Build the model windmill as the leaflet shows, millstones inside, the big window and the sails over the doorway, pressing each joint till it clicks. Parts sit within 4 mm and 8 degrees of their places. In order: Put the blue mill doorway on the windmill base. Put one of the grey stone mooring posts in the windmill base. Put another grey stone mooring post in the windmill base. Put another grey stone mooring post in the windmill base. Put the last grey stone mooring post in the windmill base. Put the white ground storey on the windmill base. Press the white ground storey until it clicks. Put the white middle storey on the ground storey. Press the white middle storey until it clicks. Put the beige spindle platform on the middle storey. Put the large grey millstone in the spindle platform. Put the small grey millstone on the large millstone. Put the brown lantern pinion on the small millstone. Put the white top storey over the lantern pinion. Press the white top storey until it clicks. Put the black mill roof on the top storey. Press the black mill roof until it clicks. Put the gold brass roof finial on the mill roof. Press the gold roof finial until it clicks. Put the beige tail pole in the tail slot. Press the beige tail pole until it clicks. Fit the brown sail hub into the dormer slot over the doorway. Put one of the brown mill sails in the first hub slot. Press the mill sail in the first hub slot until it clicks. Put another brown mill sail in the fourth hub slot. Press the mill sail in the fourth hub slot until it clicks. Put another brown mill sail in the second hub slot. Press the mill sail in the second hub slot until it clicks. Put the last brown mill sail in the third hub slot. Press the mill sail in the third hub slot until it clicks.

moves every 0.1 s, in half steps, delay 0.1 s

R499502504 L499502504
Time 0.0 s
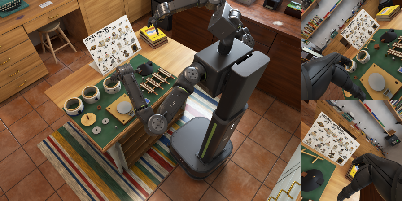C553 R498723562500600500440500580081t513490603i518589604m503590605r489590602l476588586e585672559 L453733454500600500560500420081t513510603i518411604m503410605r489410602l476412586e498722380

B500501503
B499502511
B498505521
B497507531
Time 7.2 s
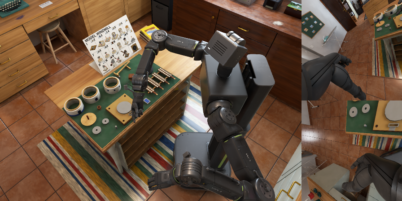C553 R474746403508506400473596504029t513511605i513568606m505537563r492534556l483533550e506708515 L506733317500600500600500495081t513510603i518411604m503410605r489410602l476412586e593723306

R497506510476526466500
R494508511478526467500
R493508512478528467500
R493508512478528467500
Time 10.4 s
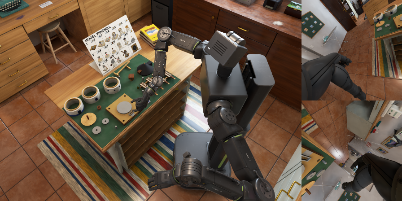C553 R467769441405529488517516403029t513511605i513568606m505537563r492534556l483533550e517715533 L506733317500600500600500495081t513510603i518411604m503410605r489410602l476412586e593723306

R511536544484534469500
R513536544484534469500
R515538545484534469500
R517540547484536469500
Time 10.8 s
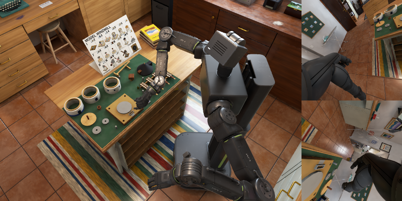C553 R469775448411545503499504400029t513511605i513568606m505537563r492534556l483533550e520717535 L506733317500600500600500495081t513510603i518411604m503410605r489410602l476412586e593723306

R518540545484536472500
R519540546484536472500
R522540546486536473500e509514507
R527540547487538472500
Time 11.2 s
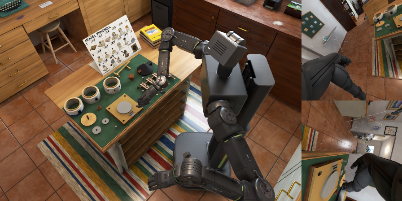C553 R473782456422561516478496403029t513511605i513568606m505537563r492534556l483533550e523721538 L506733317500600500600500495081t513510603i518411604m503410605r489410602l476412586e593723306

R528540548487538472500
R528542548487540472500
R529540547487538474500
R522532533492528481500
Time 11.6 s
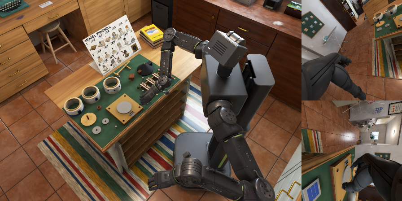C553 R479789465438574526455494411029t513511605i513568606m505537563r492534556l483533550e527723541 L506733317500600500600500495081t513510603i518411604m503410605r489410602l476412586e593723306

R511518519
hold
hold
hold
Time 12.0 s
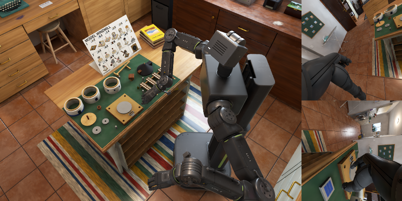C553 R482792468445578530447495415029t513511605i513568606m505537563r492534556l483533550e528725542 L506733317500600500600500495081t513510603i518411604m503410605r489410602l476412586e593723306

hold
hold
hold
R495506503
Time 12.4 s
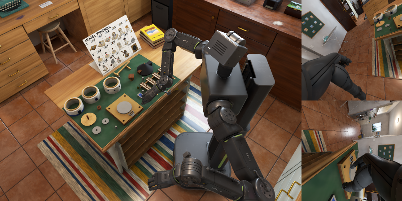C553 R482792468445578530447495415029t513511605i513568606m505537563r492534556l483533550e528725542 L506733317500600500600500495081t513510603i518411604m503410605r489410602l476412586e593723306

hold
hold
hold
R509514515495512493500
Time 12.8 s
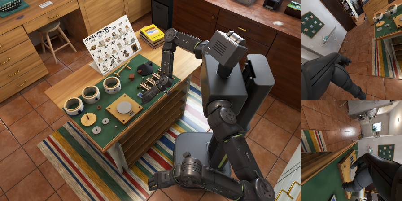C553 R481792468445578530447495415029t513511605i513568606m505537563r492534556l483533550e528725542 L506733317500600500600500495081t513510603i518411604m503410605r489410602l476412586e593723306

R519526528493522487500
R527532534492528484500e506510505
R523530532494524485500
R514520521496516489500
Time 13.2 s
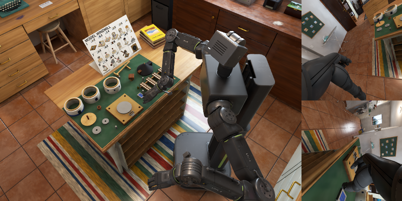C553 R485796472455583533437496423029t513511605i513568606m505537563r492534556l483533550e530726543 L506733317500600500600500495081t513510603i518411604m503410605r489410602l476412586e593723306

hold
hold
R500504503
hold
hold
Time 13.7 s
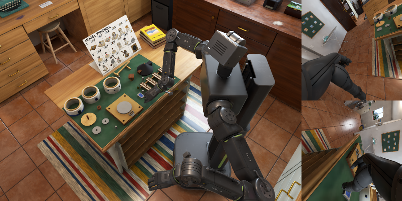C553 R487798474459585534433497426029t513511605i513568606m505537563r492534556l483533550e531727544 L506733317500600500600500495081t513510603i518411604m503410605r489410602l476412586e593723306

hold
R485500519505500504500
R471496536510498510500
R455494556513498516500
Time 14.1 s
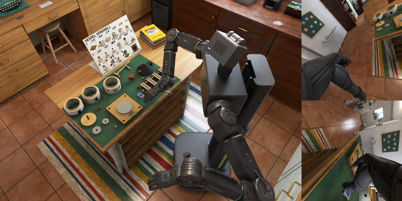C553 R486797475458584535433498426029t513511605i513568606m505537563r492534556l483533550e531726544 L506733317500600500600500495081t513510603i518411604m503410605r489410602l476412586e593723306

R449494564516496518500
R458502556516496518500
R472512539514496514500
R487514520508498509500
